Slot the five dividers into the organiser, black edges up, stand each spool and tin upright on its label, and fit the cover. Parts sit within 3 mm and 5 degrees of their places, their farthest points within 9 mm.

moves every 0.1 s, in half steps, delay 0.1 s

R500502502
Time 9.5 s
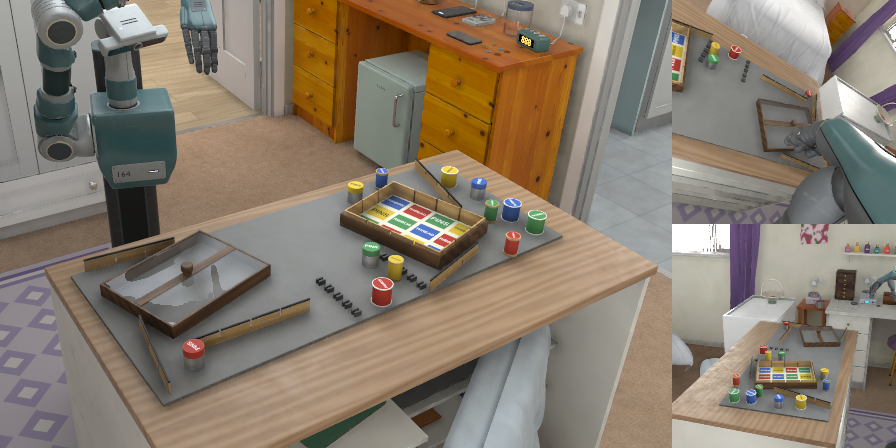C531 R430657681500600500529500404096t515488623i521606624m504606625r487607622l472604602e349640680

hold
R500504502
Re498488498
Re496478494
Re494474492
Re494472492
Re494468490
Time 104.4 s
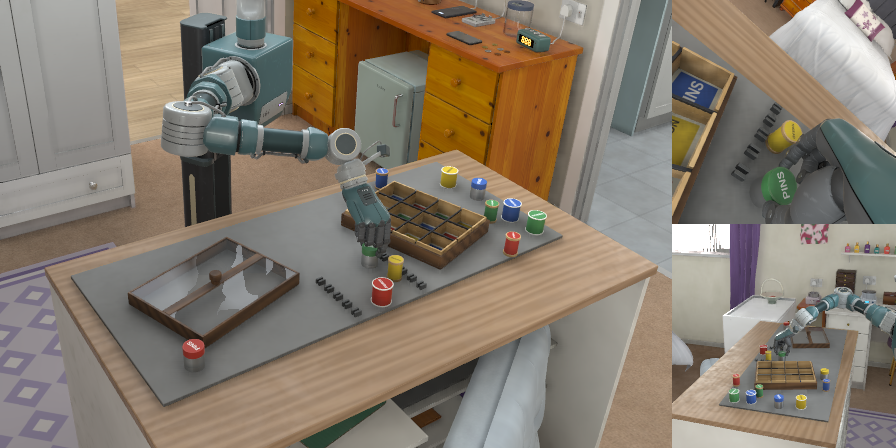C531 R524730604500600500559500419019t515523624i516570626m506543573r490540565l479539559e425674612

Rm500500497r500500497
Rt501516497i501484496m500500497r500500497l501501497
Rm500500497r500500497
Rm500500497r500500497l500500498
R498498498m500500497r500501497l500500498
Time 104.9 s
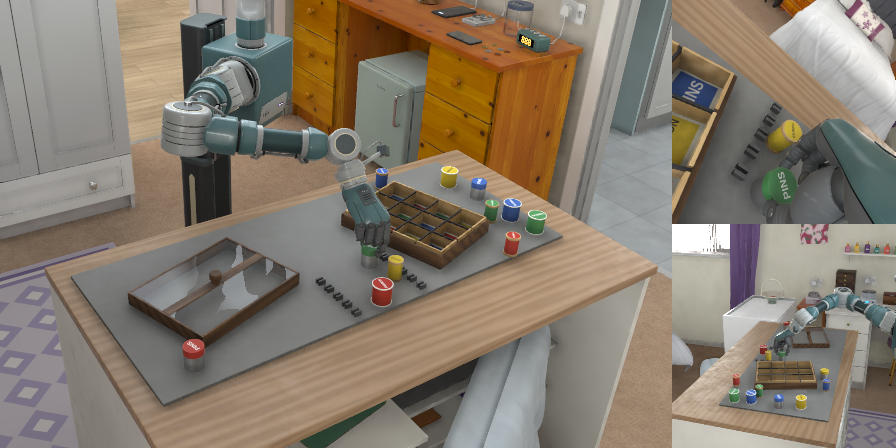C531 R524730604500600500559500419018t515523624i515570625m506543567r490540560l479539554e425674612

R498486498
R498468498m500500497r500501498l500501498
R498448498
R502436502500502500500
R523442524500510500500t501516496m500501499r500501499l500501499e558450509
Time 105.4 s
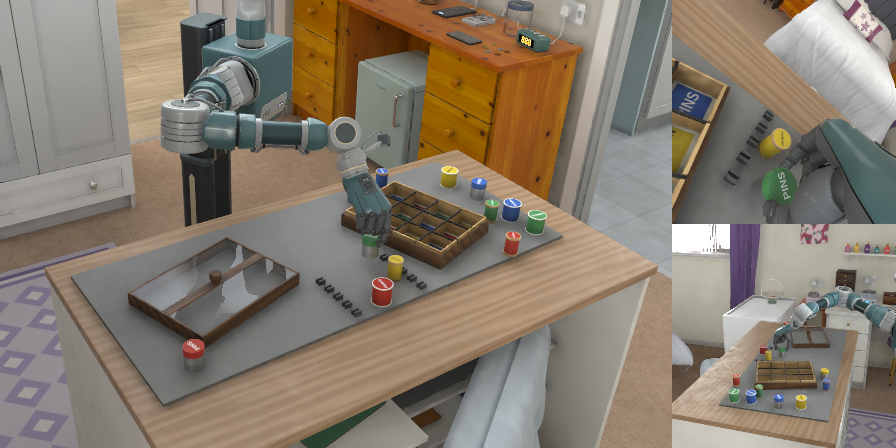C531 R525720604500600500558500419018t515523624i514570625m506543564r490541557l478540552e425672613

R545456547500518500500
R563474565500524500500
R570490572500526500500m500501499r500501499l500501500
R572500574500524500500
R572502574500524500500
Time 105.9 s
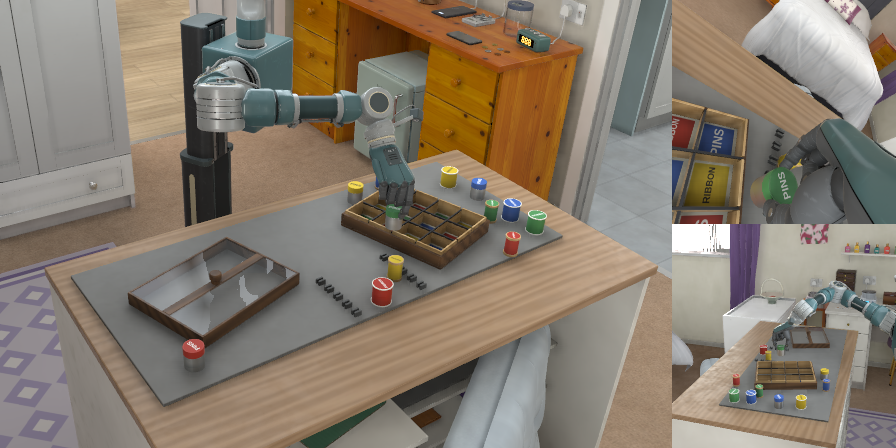C531 R541714620500600500541500409019t515523624i514570625m506545563r490542556l478542551e448661617

R572502574500524500500e635466559
R570500574500524498500e634470569
R568500573500524498500
R566500571500524500500
R557502561500520500500
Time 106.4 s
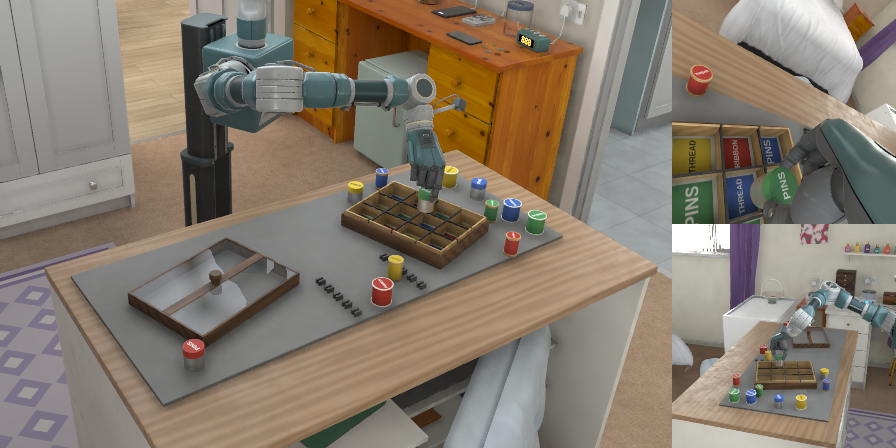C531 R561714640500600500519500402019t515523624i514570625m506545562r490542556l478542551e476656630

R547504551500516498500
R529508531500512498500
R516512518
R506510506
hold
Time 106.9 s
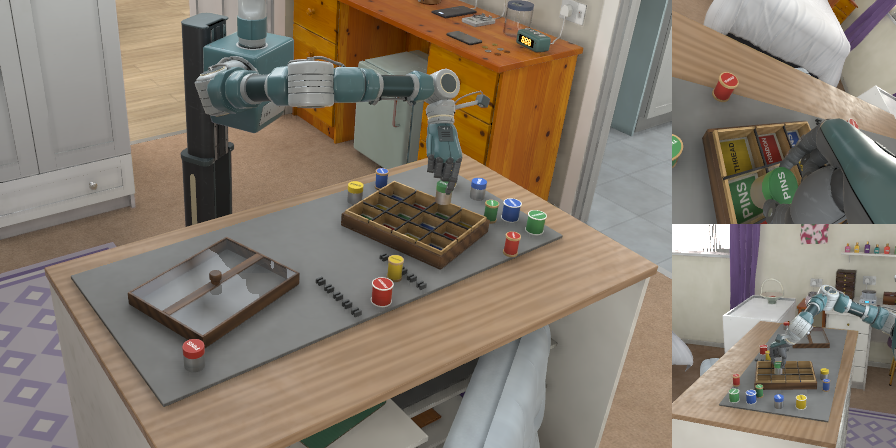C531 R569716649500600500511500401019t515523624i514570625m506545562r490542556l478542551e487658638

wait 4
R496500498500502500500
hold
hold
hold
R496516498
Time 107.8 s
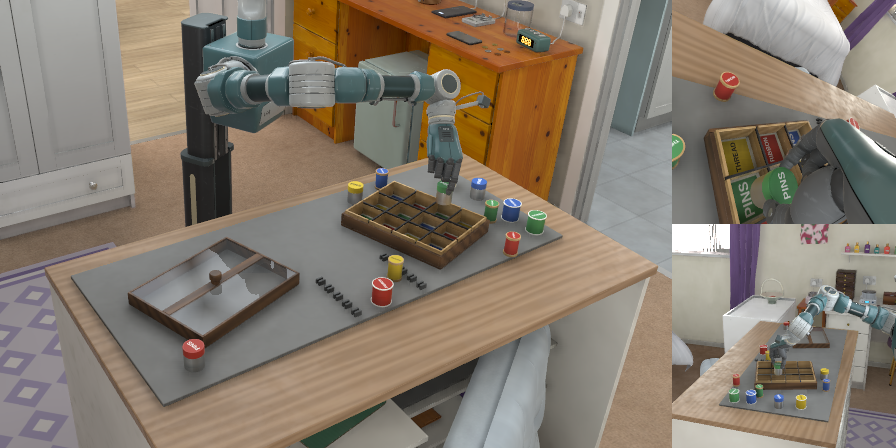C531 R569716649500600500510500401019t515523624i514570625m506545562r490542556l478542551e487658639

R496530496502500500500
R496540496
R496542496502500498500
R496540498
R496532498502500500500
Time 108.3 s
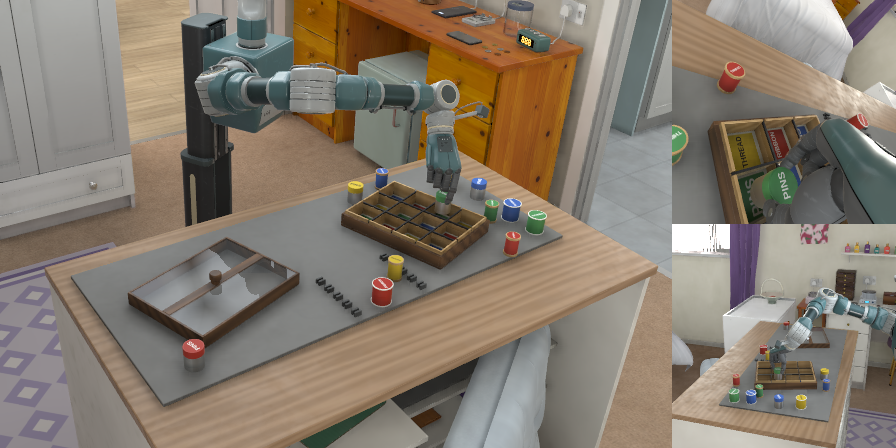C531 R569724648500600501510501401019t515523624i514570625m506545562r490542556l478542551e487662637

R498524500
R496518500t500512497i502487497
R496510498t500504499i501496499
Rt500499500i500501500
hold
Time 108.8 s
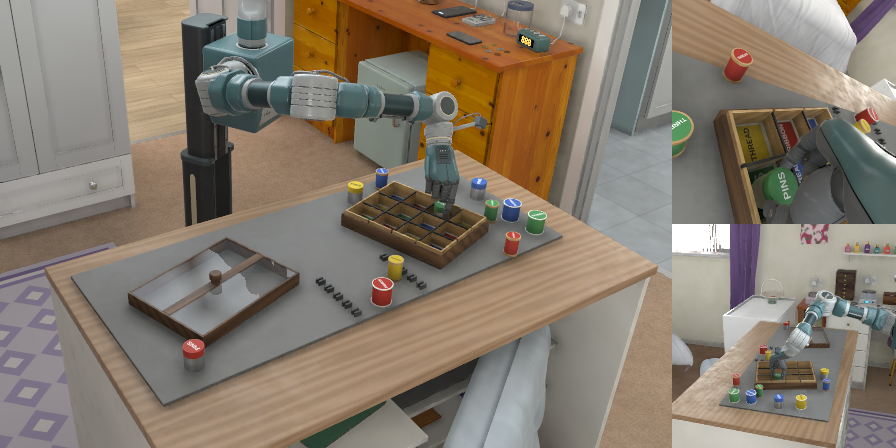C531 R569729649500600502510502401021t515522624i515571625m506545562r490542556l478542551e488664637

Rt501499500i500502500
Rt500498500i500502500
Rt500496500i500504500
Rt500497500i500503500m500500501r500500501
Ri500501500m500499505r500498503l500500503
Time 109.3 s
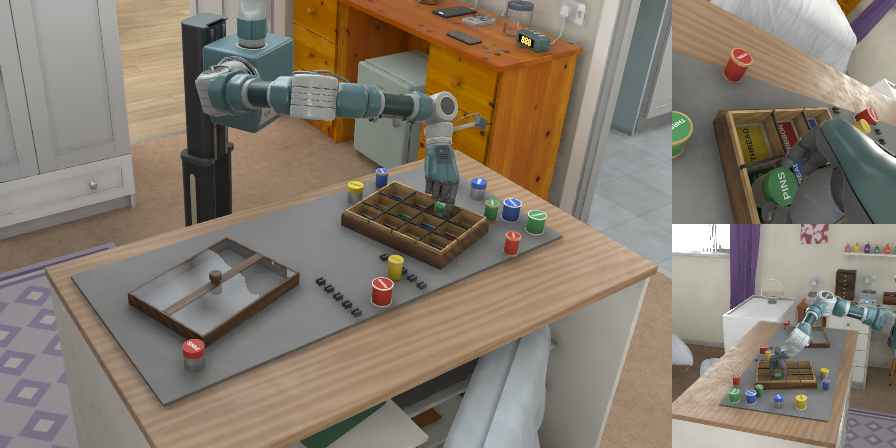C531 R569729648500600502510502401027t515518624i514576625m506545563r490542556l478542551e488664637

Rm500499506r500498506l501498505
Rm500500506r500499504l501497506
Rt500501500m500500506
Rm500499505r500500502l500500502
Rm500500502l500500502
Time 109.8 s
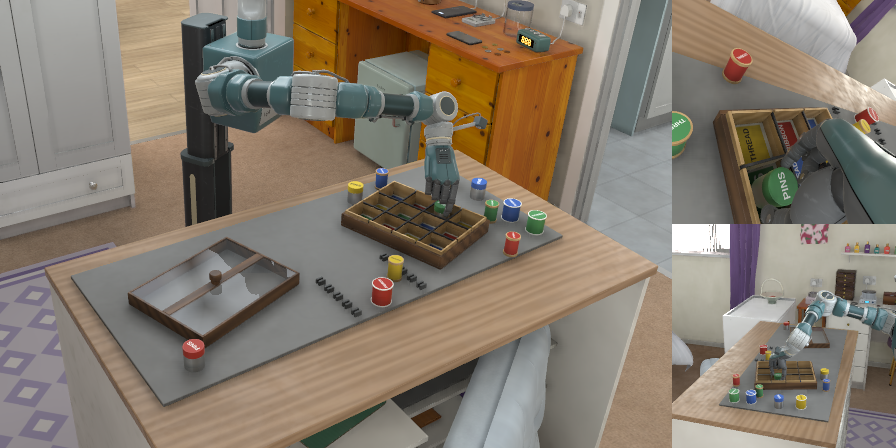C531 R569729648500600502510502401026t515518624i514575625m506544572r490541562l479539557e488664637

Rm500500502r500500502
Rr500500502
Rr500500502
R498498498t500497500i501502500r500500502
R498486500t500496500i501504500
R500472502i500503500
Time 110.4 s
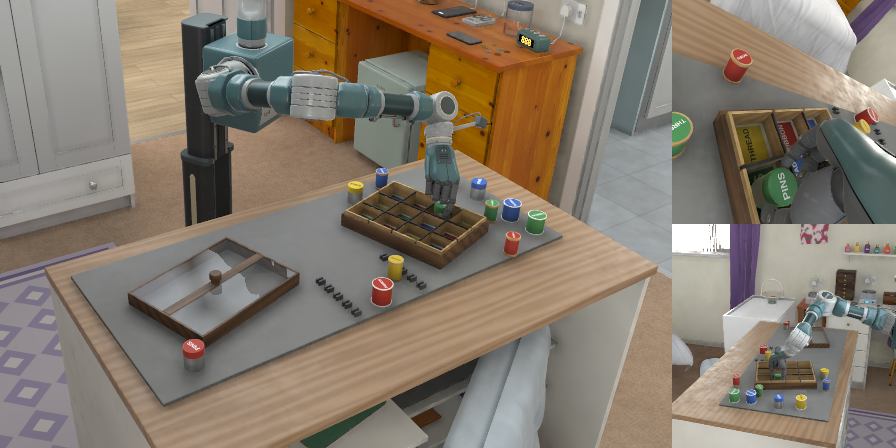C531 R569728649500600502510502401029t515516624i515577625m506544574r490540566l478539559e488664637

R510466518
R525468537
R543478559
R556488575498498500500
R562496583
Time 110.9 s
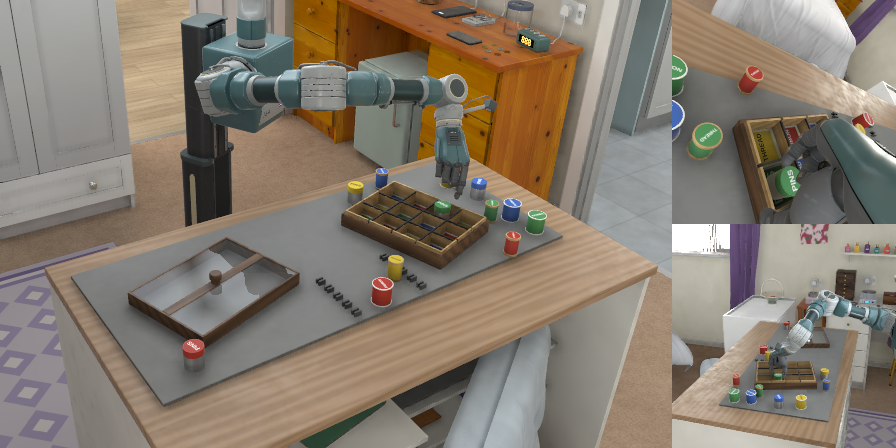C531 R580720663500600501511501401031t515515624i515579625m506544574r490540566l478539559e497662648

R560500583498500498500
R552502575498500498500e569536619
R543502563e559544613
R531506547e548548601
R521508534e538542589
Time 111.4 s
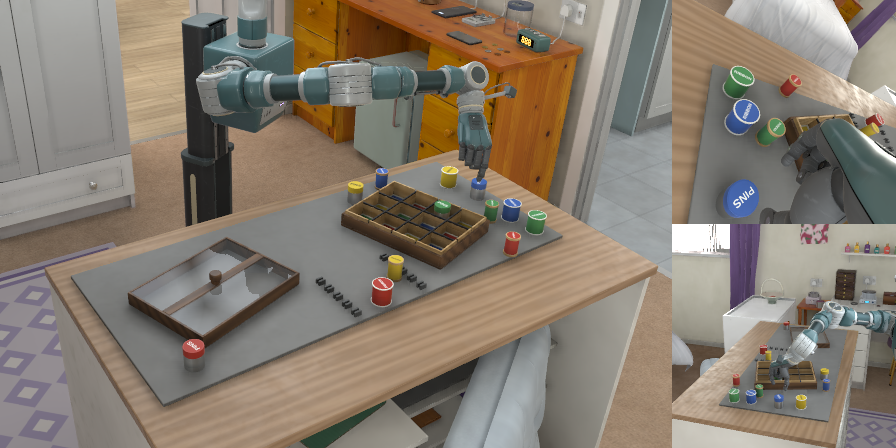C531 R593721679500600501511501401031t515515624i515579625m506544574r490540566l478539559e509669669

R506506516e526528567
Re519518552
R494502496
hold
R494504498t500501500i500499500
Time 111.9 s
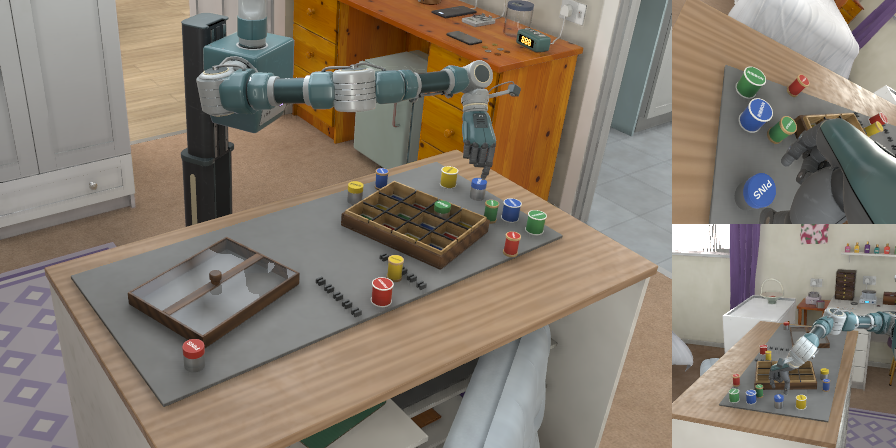C531 R595721681500600501511501401031t515515624i515579625m506544574r490540566l478539559e511672671

R496514500i500498500
R498526500498500500500e519534552
R500534500t500501500
R496538498
R494532498
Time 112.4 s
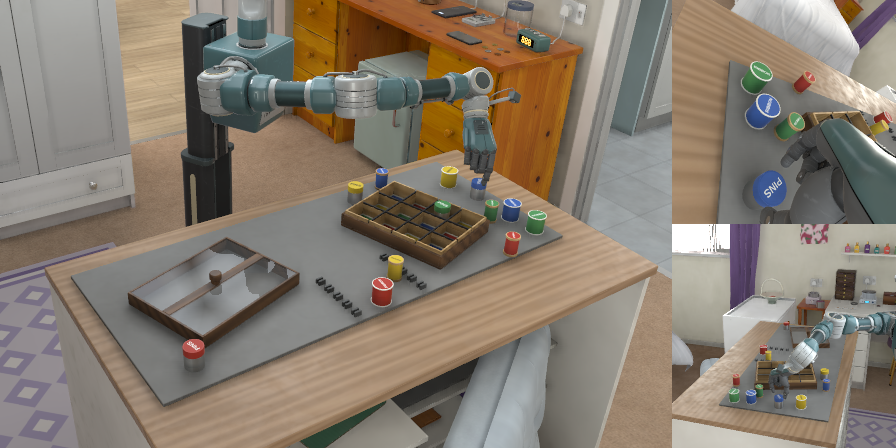C531 R596728682500600500511500401029t515516624i515577625m506544574r490540566l478539559e512677672

R492524498
R494512498
R494506498
hold
Rt500503500i500497500
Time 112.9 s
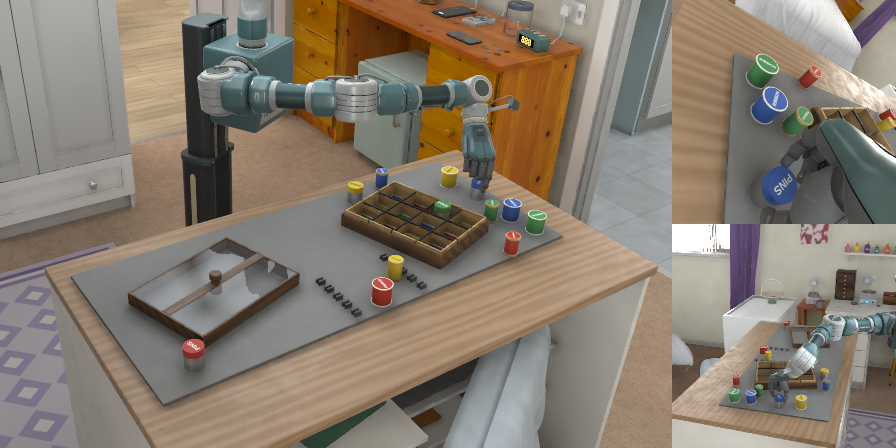C531 R596731682500600500511500401029t515516624i515577625m506544574r490540566l478539559e512678672

Rt500505500i500495500
Ri500495500
Rt500504500i500494500
Rt500504500i500494500
Rt499500500i500499500
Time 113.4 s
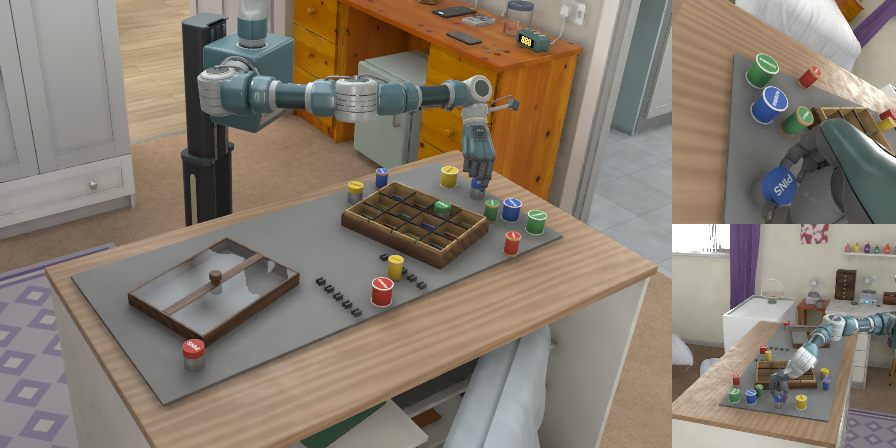C531 R596731682500600500511500401021t515521625i515571626m506544574r490540566l478539559e512678672

Rt500506499i501494499m500500499r500500499
Rt501512497i502488497m500500497r500500497l501500497
Rt502516496i502484496
Rm500500497r500500497
Rt501516497i501484496m500500497r500500497l501500498
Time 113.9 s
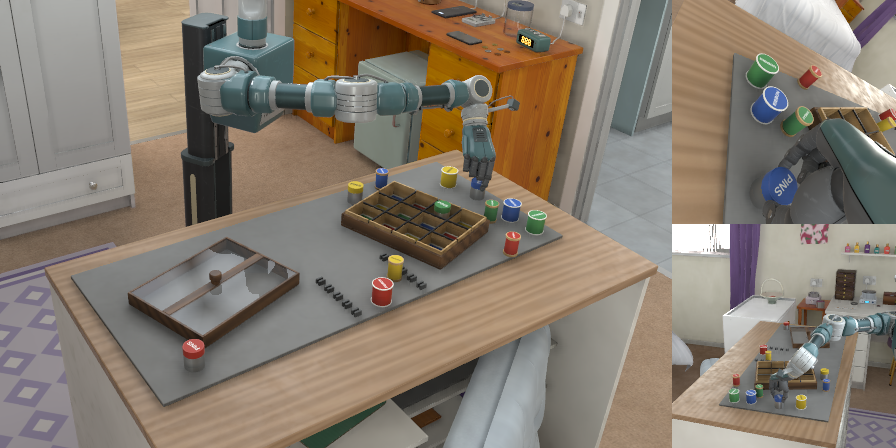C531 R596731682500600500511500401019t515523624i515570625m506544571r491540563l479539556e512678672

Ri502484496m500500497l500500498
Rm500500497r500500497l500500498
R492498498m500500497l500500498
R492484498m500500497r499500497l500501498
R494466498
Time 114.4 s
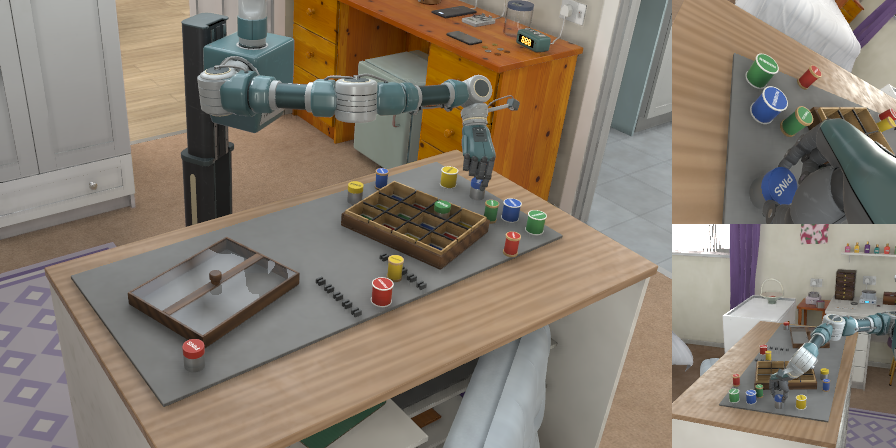C531 R595730682500600500511500401019t515523624i516570625m507544566r490540559l479540553e512678672

R494446496t502516496m500500497r500501498l500501498
R490436492
R477442466
R463456435m500501499r499501499l500501499
R452476409
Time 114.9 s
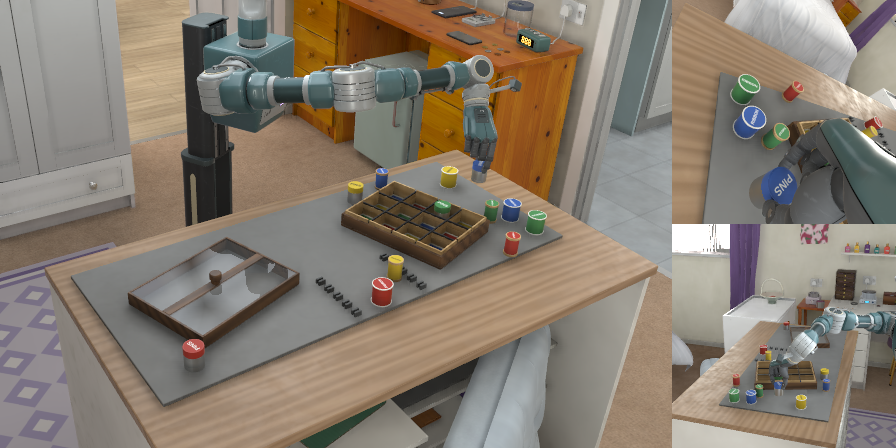C531 R592715675500600499511499401019t516523624i516570625m507544563r490541556l478541551e509670666

R448490401502502500500
R448500403r500502500
R448502405
R446502403
R446500401
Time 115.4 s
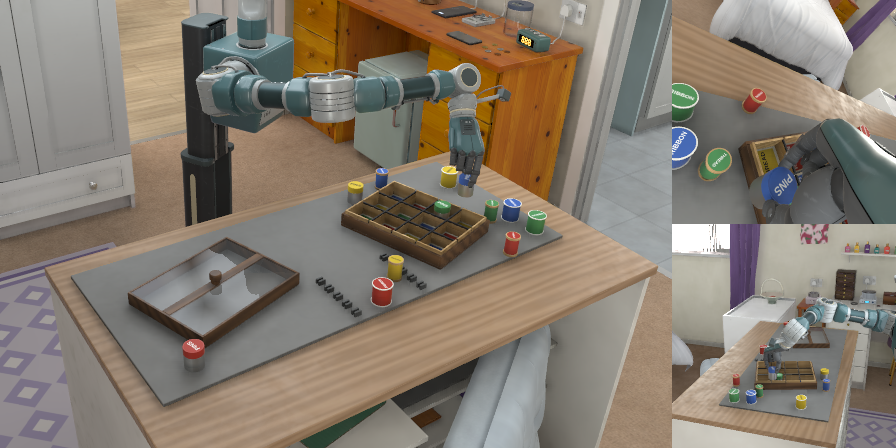C531 R579714650500600500510500401019t516523624i516570625m507545562r490543556l478542551e495668643

R448500401e467506461
R448502403
R450502405
R452502409
R456502421
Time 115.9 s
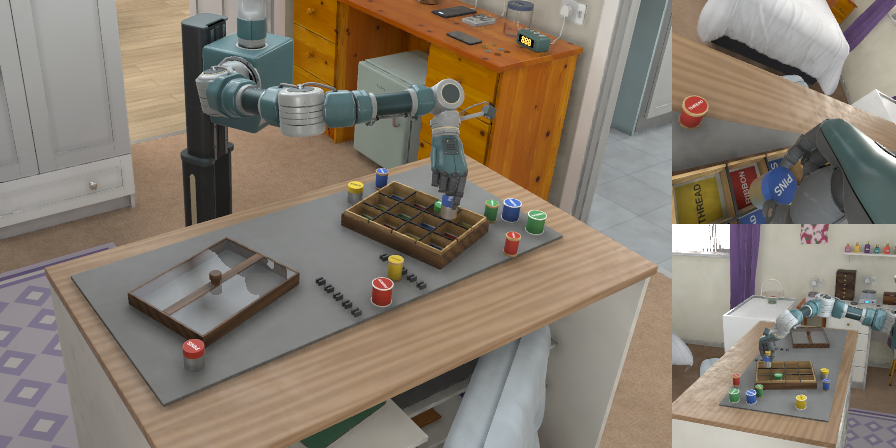C531 R565714623500600500510500401019t516523624i516570625m507545562r490543556l478542551e479669628

R462504433
R475508453
R483512472
R492512488
R496506496
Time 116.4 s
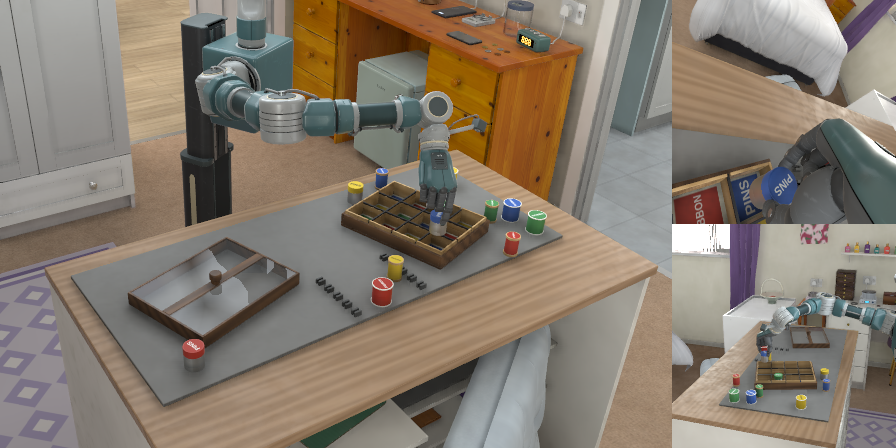C531 R561716614500600500510500401019t516523624i516570625m507545562r490543556l478542551e472671623

hold
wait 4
R496514496
R498528496
R498540496
R498542496
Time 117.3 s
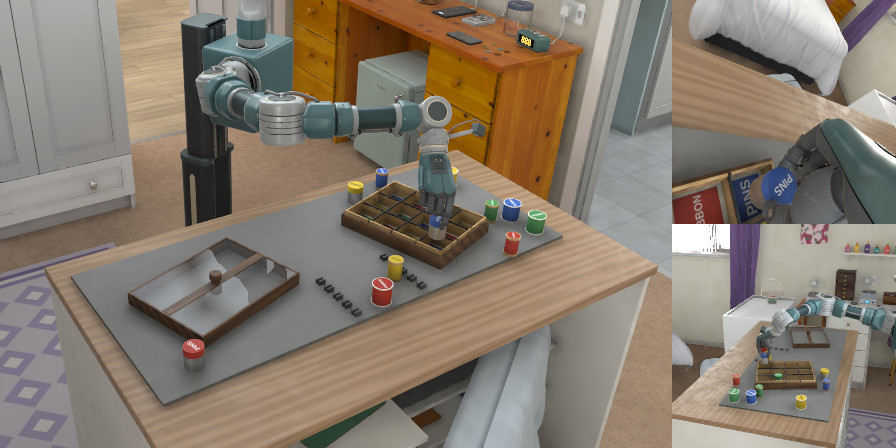C531 R561720614500600500510500401019t516523624i516570625m507545562r490543556l478542551e473673623

R496538498502500500500
R496532498
R496524498
R498518498t502512498i501488497
R498510500t500504499i500496499
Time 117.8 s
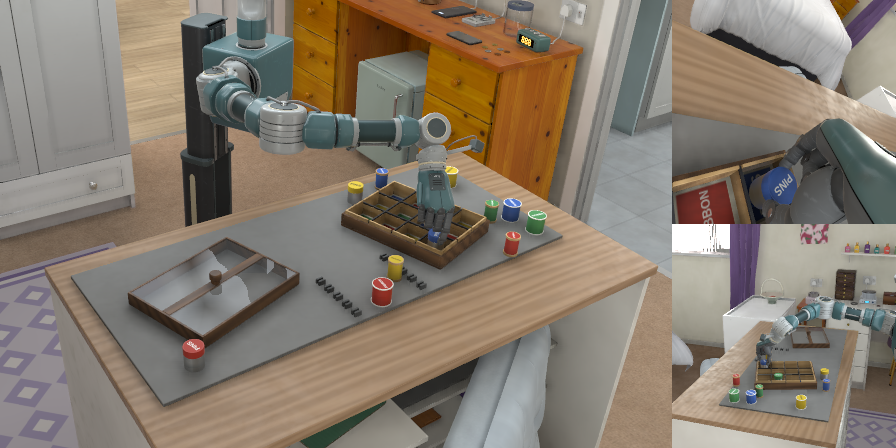C531 R561728613500600501510501401019t516523624i516570625m507545562r490543556l478542551e473676623

Rt500499500i500501500
Ri500501500
Rt500499500i501502500
Rt500498500
Rt500497500i500503500
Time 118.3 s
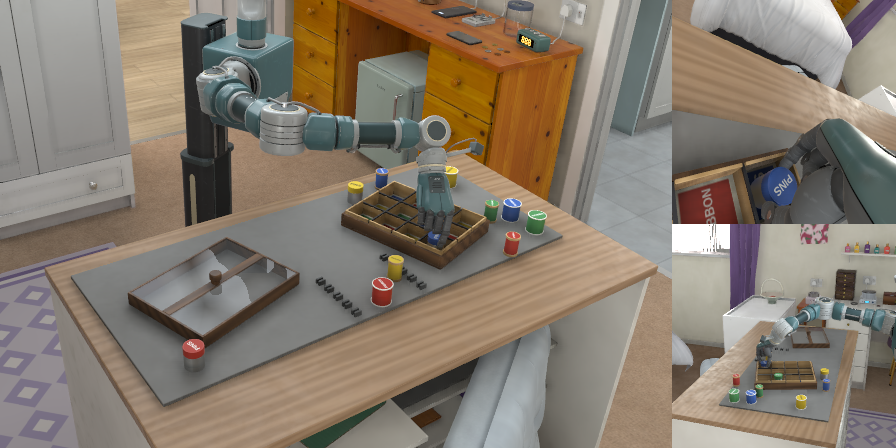C531 R561729614500600501510501401024t516520624i516573626m507545562r490543556l478542551e473677623

Rm500500501
Rm500499505r500500503l500499501
Rm500498507r500498506l501498505
Rt499500500m500499507r500496505l500499504
Rm500500506r500498505l501499506
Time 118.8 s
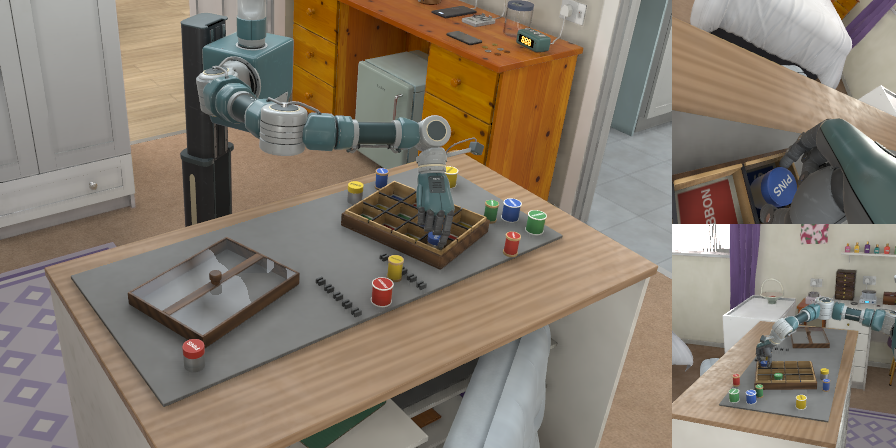C531 R561729614500600501510501401026t516518624i516575626m507543570r490541561l478540554e473677623

Rr500499503
Rm500500503l501499504
Rr500500502l500500502
R496498498t500499500i499501500
R496488498
R496476496i500501500
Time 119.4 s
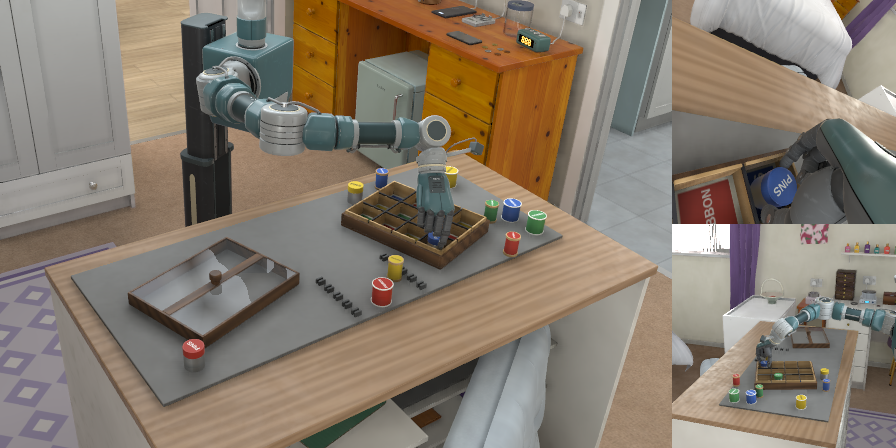C531 R561728614500600501510501401027t515518624i515575626m507543574r490540566l479539560e473676623

R486470488i500501500
R471470475
R453476459
R441486447500500502500
R435494441
